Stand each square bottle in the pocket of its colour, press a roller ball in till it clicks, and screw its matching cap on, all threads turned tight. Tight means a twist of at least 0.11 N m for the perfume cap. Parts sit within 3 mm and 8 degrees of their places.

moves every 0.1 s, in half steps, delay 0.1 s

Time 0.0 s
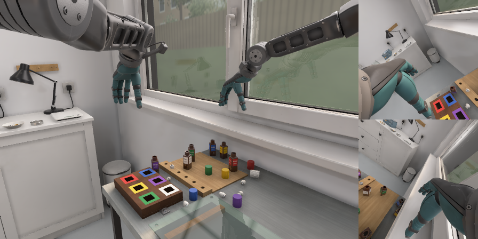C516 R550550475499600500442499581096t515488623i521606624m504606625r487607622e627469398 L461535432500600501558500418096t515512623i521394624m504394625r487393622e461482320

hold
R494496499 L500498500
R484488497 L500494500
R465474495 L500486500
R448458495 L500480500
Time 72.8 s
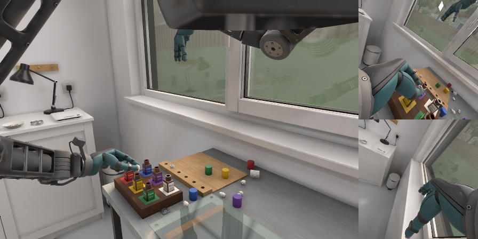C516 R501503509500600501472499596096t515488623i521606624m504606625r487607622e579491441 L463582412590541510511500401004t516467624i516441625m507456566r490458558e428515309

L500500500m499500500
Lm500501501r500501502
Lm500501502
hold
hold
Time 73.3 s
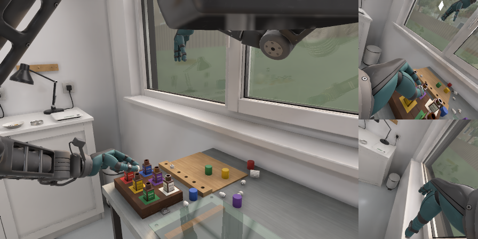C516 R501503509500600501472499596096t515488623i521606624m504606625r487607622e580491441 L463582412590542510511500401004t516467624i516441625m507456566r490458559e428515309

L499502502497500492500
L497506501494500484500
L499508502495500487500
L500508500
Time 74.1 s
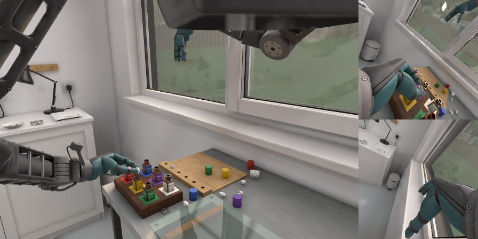C516 R501503509500600501472499596096t515488623i521606624m504606625r487607622e579491441 L463585413593535509511496401004t516467624i516441625m507456566r490458559e429517312

L501508498
L501508498t500494498i500505498
hold
Lt500493498i500506498m500499499r500500499
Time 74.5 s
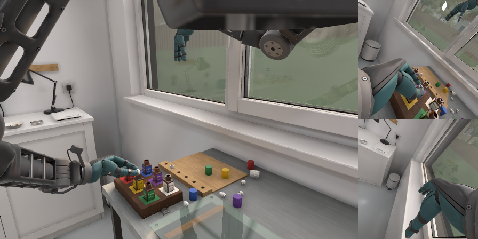C516 R501503509500600501472499596096t515488623i521606624m504606625r487607622e579491441 L463586412593535509511496401003t516466624i516441625m507456566r490458559e430518313

hold
hold
Lm500500499
Li501507498r500499499
hold
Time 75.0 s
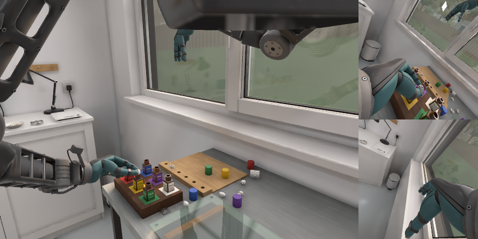C516 R501503509500600501472499596096t515488623i521606624m504606625r487607622e579491441 L462586412593535509511496401003t516466624i516441625m507456565r490457557e430518313

Lm500500499
Lt501495499i501505499
Lt500498500i500502500
Lt500501500i500499500m500500501
Lt500503500i500497500
L500498500t500505500i500495500
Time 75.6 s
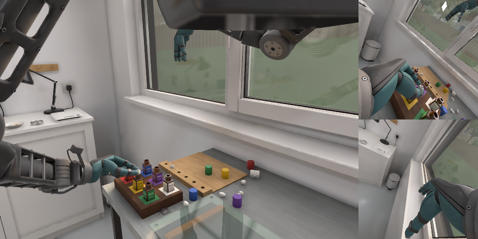C516 R501503509500600501472499596096t515488623i521606624m504606625r487607622e579491441 L462586412593535509511496401004t516467624i516441626m507455564r490457557e430518313

L500486500t500508500i499491500m500500502r500502504
L502474501499502502500t500505500i499493500r500502506
L511466505499516513500m500502505r500502507
L526462509499534526500
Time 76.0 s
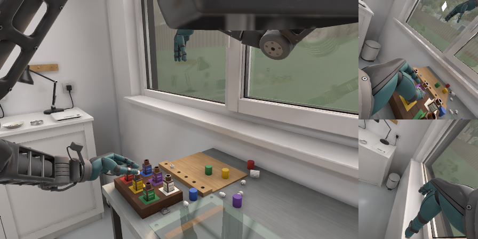C516 R501503509500600501472499596096t515488623i521606624m504606625r487607622e579491441 L463583412593536507510495401015t515474624i515432626m507456567r490459562e427515312

L541466516505550539500m499500503r500500503
L556474516508562547500m499500502
L572482516512566551500m500500502
L582486517519566552500m500500502
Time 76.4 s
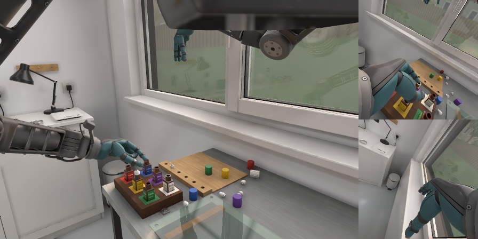C516 R500503509500600501472499596096t515488623i521606624m504606625r487607622e580491441 L472578414576561477474497404015t515474624i515431626m506457571r490460566e415510324

L593492517525566548500m500500502
L598496515529564543500m500500502
L603502515533562539500m500499502
L603506510536562533500
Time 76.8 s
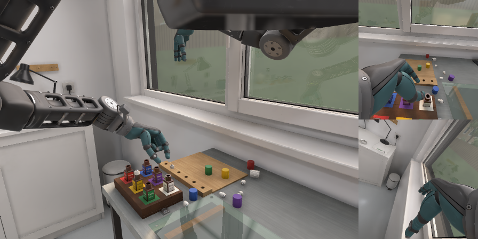C516 R500503509500600501472499596096t515488623i521606624m504606625r487607622e579491441 L487577416542584465438498422015t515474624i515431626m506457573r490459566e416512336

L603510510539562530500
L603512508542560525500
L602514508544558519500
L600518507546558516500
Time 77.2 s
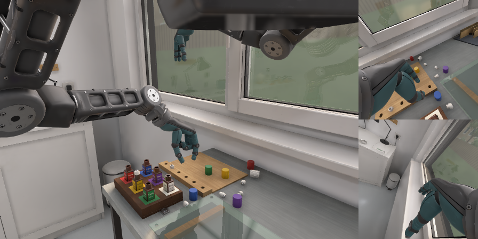C516 R501503509500600501472499596096t515488623i521606624m504606625r487607622e579491441 L507579419509597480411499455016t515474624i515431626m506456574r490459566e425518350

L596522505548560510500
L593524506550560506500
L588528504550562500500
L581530505551562494500
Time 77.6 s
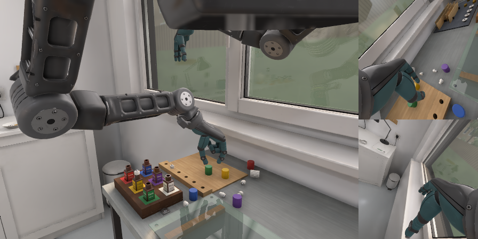C516 R501503509500600501472499596096t515488623i521606624m504606625r487607622e579491441 L527584421499599513400500496016t515474624i515431626m506456574r490459566e436522359

L572534505549562487500
L563536506547558483500
L554538506537546486500
L545538507525534487500
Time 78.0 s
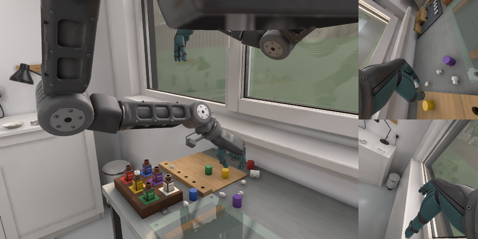C516 R501503509500600501472499596096t515488623i521606624m504606625r487607622e579491441 L545591423522587545409501542016t515474624i515431626m506456574r490459566e443523367

L531534505514518493500
L514526502
L504514500
hold
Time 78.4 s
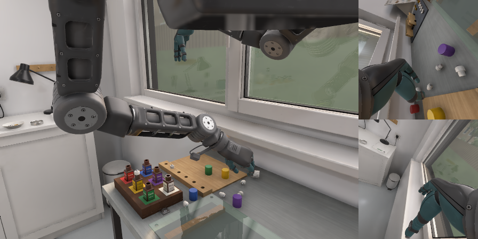C516 R501503509500600501472499596096t515488623i521606624m504606625r487607622e579491441 L550597424530582549415500552016t515474624i515431626m506456574r490459566e447524368

L500500500
hold
hold
L500506500500508500500
L499514502500514500500
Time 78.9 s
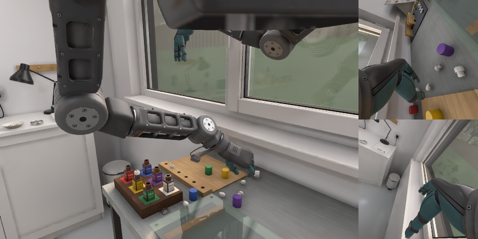C516 R501503509500600501472499596096t515488623i521606624m504606625r487607622e579491441 L551597424530582549415500552016t515474624i515431626m506456574r490459566e448524368

L498526504500516500500
L498536499498514499500
L499534497
L500524500500504500500e511502505
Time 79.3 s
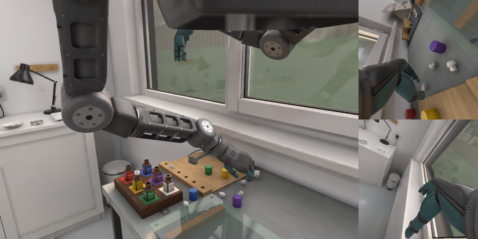C516 R501503509500600501472499596096t515488623i521606624m504606625r487607622e580491441 L550602424535582546420500560016t515474624i515431626m506456574r490459566e451524371

L500512500e504500506
hold
hold
hold
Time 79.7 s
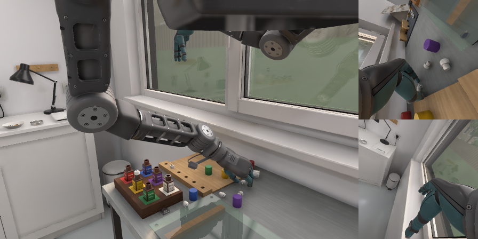C516 R501503509500600501472499596096t515488623i521606624m504606625r487607622e579491441 L551605424536582545421500562015t515474624i515431626m506456574r490459566e452524371

hold
Lt499496501i500506500
L500500500500498500500
Lt500496500i501506500
L500500500500500500500t500494500i500506500
Lt500494500i500506500
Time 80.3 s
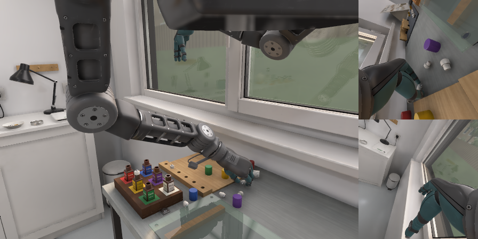C516 R501503509500600501472499596096t515488623i521606624m504606625r487607622e579491441 L551605424535582546421500561009t515471625i515437626m506456574r490459566e452524371

Lt500495500i500506500
Lt501498499i501504499
L500498500t501494497i501508497m500500499r500500499
L499488502t501489496i502511496m500500497r500500497
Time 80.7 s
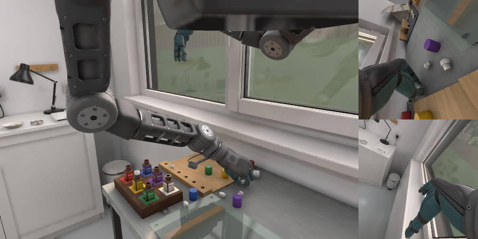C516 R501503509500600501472499596096t515488623i521606624m504606625r487607622e579491441 L551605424536582545421500561005t515468625i516440626m506456574r490459566e452524371

L496476500497498503500t501487496i502511496
L487462499484494511500m500500497r500500497
L475450498471488522500m500500497r500500497
L459442495457484529500m500500497
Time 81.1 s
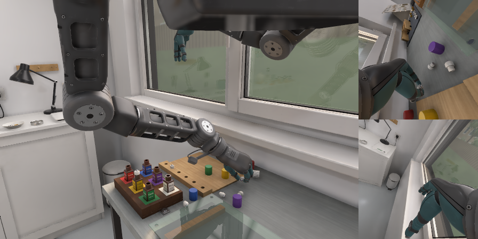C516 R501503509500600501472499596096t515488623i521606624m504606625r487607622e579491441 L549600423530586540419500559004t515467624i516442625m506456571r490459562e448521375

L442440492448480534500m500500497r500499497
L427442488443478534500
L417446485442478533500m500500497r500499497
L409450484441480529500
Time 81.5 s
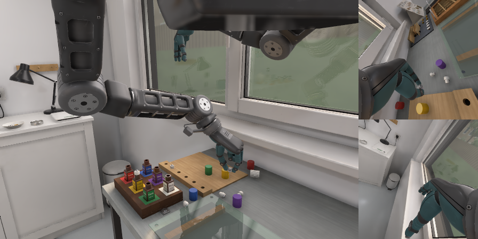C516 R501503509500600501472499596096t515488623i521606624m504606625r487607622e579491441 L535588420504599509412499547004t515467624i516442625m507456568r490458559e442514382

L404456484440480526500
L401462483439478524500m500500497r500499498e472472514
L400470484438478523500
L400478484436478522500
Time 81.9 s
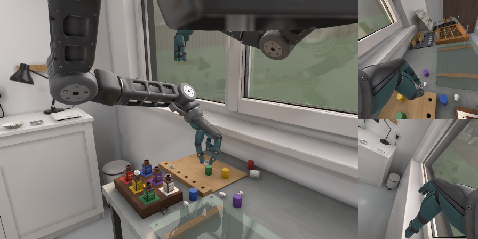C516 R501503509500600501472499596096t515488623i521606624m504606625r487607622e579491441 L517580416489596473407499536004t515467624i516442625m507456565r490458557e438510384

L404488484435478519500
L416498487436478516500
L431510489444480513500
L451522492462488507500
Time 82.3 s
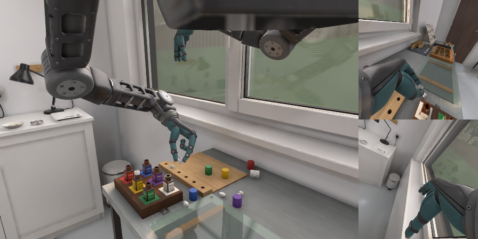C516 R500503509500600501472499596096t515488623i521606624m504606625r487607622e580491441 L496576412485568428402498519004t515467624i516442625m507456563r490457556e438509385

L466530492481494503500
L485528495
L494522499499500502500
hold
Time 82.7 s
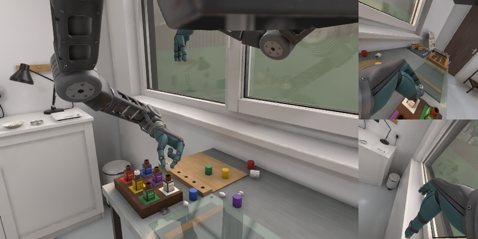C516 R501503509500600501472499596096t515488623i521606624m504606625r487607622e580491441 L490581410487558419401498515004t515467624i516442625m507456563r490457556e440510385

L502504501
hold
hold
Lt502487496m500499499
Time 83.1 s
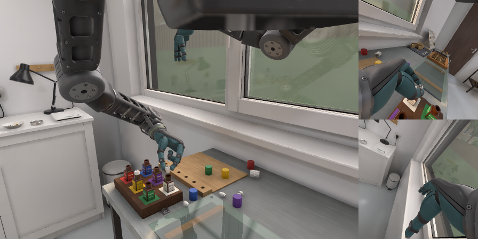C516 R501503509500600501472499596096t515488623i521606624m504606625r487607622e579491441 L490582410486558419401498515004t515467624i516442625m507456563r490457556e442510386

hold
hold
L500504500500500496500
L501506498499500493500
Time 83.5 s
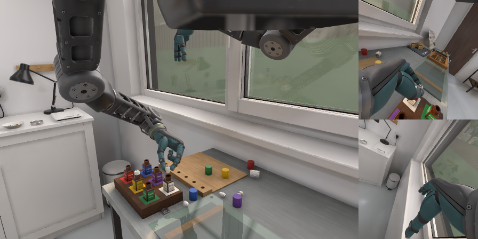C516 R501503509500600501472499596096t515488623i521606624m504606625r487607622e579491441 L490582410486558420401498515004t515467624i516441625m507455563r490457556e442510386

L503508499499500493500
L502508501
L500510500
L498510499
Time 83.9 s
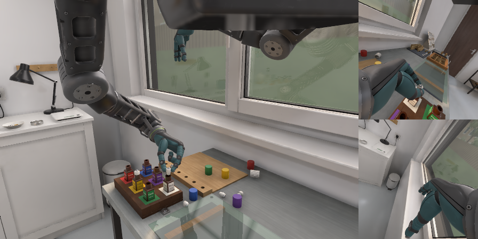C516 R501503509500600501472499596096t515488623i521606624m504606625r487607622e579491441 L490584410489558419401502515004t515467624i516441626m507455563r490457556e444511386

L500510500
L500510500
L500508500
L500506500
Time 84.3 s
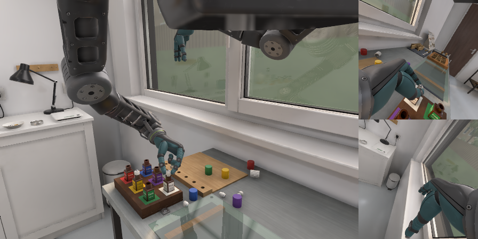C516 R501503509500600501472499596096t515488623i521606624m504606625r487607622e579491441 L490586410489558419401502515004t515467624i516441625m507455563r490457556e446512387

hold
hold
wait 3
Lt501494498i500506498
Lt500501500i500501500
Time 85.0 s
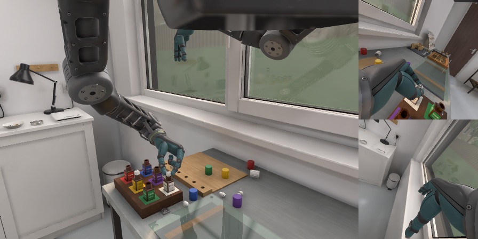C516 R501503509500600501472499596096t515488623i521606624m504606625r487607622e580491441 L490586410488558419401502515004t515467624i516441626m507455563r490457556e446512387

Lt500502500i500498500
L500498500t500504500i500496500
L500488500t500507500i500491500m500500502r500501502
L503476499502500501500t500507500m500503504r500501505
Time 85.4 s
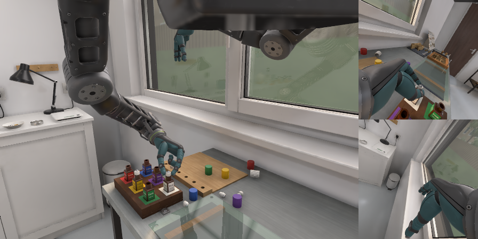C516 R501503509500600501472499596096t515488623i521606624m504606625r487607622e579491441 L490586410488558419401502515008t515470624i516439626m507455563r490457556e446512387

L507466499514492502500t500503500i499495500m500500505r500501505e437486474
L517462496529482504500m500500506r500501506
L529464493543474506500m500500506r500501505
L549472489554470511500m499501505r500501504
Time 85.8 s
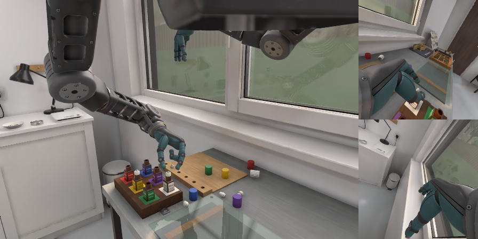C516 R500503509500600501472499596096t515488623i521606624m504606625r487607622e579491441 L492580410493568427400498508016t515475624i515432626m507456569r490459562e430509379

L567480488560468513500m499501504r500501503
L583490486564466519500m500500502
L592502486562468523500m500499502e476494470
L592510486556472522500m500499501e503508488
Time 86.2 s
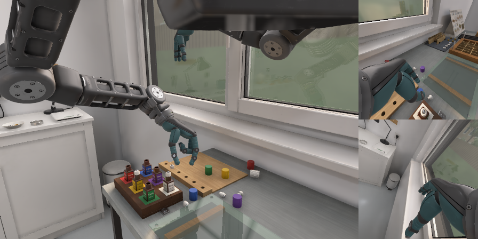C516 R500503509500600501472499596096t515488623i521606624m504606625r487607622e579491441 L507578409496592461402488482016t515475624i515432626m506457573r490460566e420507368

L584518489551476523500
L577530490548478525500
L572540490544478530500
L565550491541478531500
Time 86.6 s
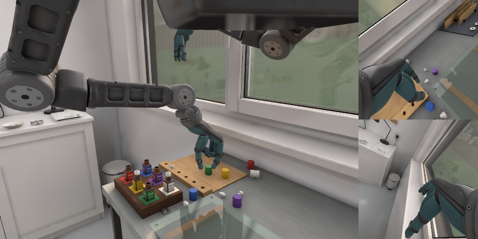C516 R500503509500600501472499596096t515488623i521606624m504606625r487607622e579491441 L521581407486599491408484463016t515475624i515432626m506456574r490460566e425512367

L552558497533482525500
L534562497521490518500
L515550500510496511500
L504534500
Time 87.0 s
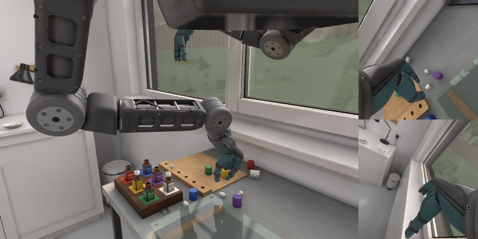C516 R501503509500600501472499596096t515488623i521606624m504606625r487607622e579491441 L532594407469595510417479448016t515475624i515432626m506456574r490460566e442524362

L500516500
hold
hold
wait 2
L500510500i500502500
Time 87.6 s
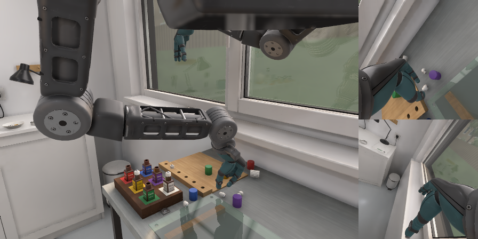C516 R501503509500600501472499596096t515488623i521606624m504606625r487607622e579491441 L532596407468594511418479448016t515475624i515432626m506456574r490460566e443525362

L499518502t501488498i502513497m500500499r500499499
L499530502t500497500i500502500m500500501r501500500
L502534501t501484496i502515495m500500499r500500499
L500530500t499504501i499495501m500500501r500500501
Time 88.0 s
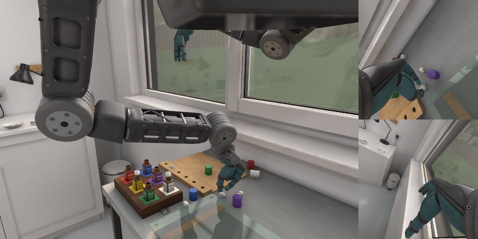C516 R501503509500600501472499596096t515488623i521606624m504606625r487607622e580491441 L532601407468594511418478448006t516469624i516438625m506456574r490460566e444525362

L502520501501500498500
L500510500
hold
hold
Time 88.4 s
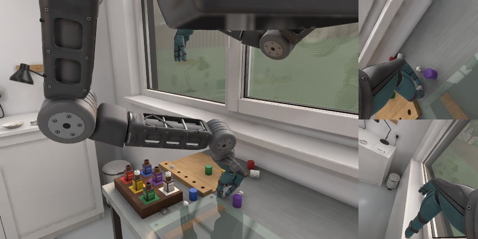C516 R501503509500600501472499596096t515488623i521606624m504606625r487607622e580491441 L532604407469594512417479447011t515472624i515437625m506456575r490460566e445526361

Li499497501
Li499496501
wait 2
Lt500494500i500503501
hold
Li500505500
Lt500495500i501507500
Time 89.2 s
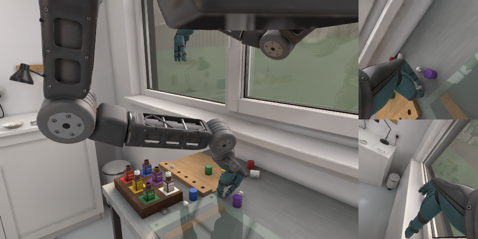C516 R501503509500600501472499596096t515488623i521606624m504606625r487607622e580491441 L533604407469594512417479448006t515468625i515438626m506456575r490460566e445526361

Lt500501500i501507500
L498500499t501497499i501504499
L497490501498498499500t501492498i501507497m500500498r500500498
L495478502496496498500t501487496i501508496m500500497r500500497
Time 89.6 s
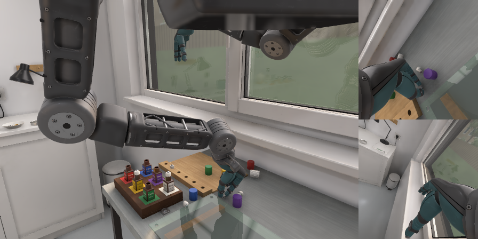C516 R501503509500600501472499596096t515488623i521606624m504606625r487607622e580491441 L532604407469594511418479447004t515468625i516442626m506456575r490460566e445526361

L487464510487488490500t501492498i501505498m500500497e474488508
L473456517478478480500t501495498i501504498m500500497r500500497e458482506
L451452527468466468500t501495498i501505498m500500497r500500497e440472498
L435450533463458460500t500495499m500500497
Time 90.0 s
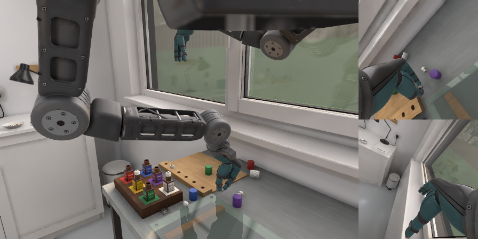C516 R501503509500600501472499596096t515488623i521606624m504606625r487607622e580491441 L530598408475597501421480442002t515466624i516441626m506456571r490460563e440524362

L421450540463456455500m500500497r500499498
L409454543466458452500m500500497r500499498
L403458542469460451500t501493498i501506498
L398462543471460452500t501494498i500505499
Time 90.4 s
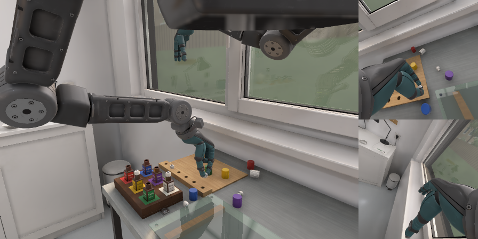C516 R501503509500600501472499596096t515488623i521606624m504606625r487607622e580491441 L514587416514595471437486424003t515466625i516442625m506456567r490459560e421513357

L400466543473462451500
L401472542478462451500t501495499
L402478540481462448500t501494498i501506498
L401482535484464447500
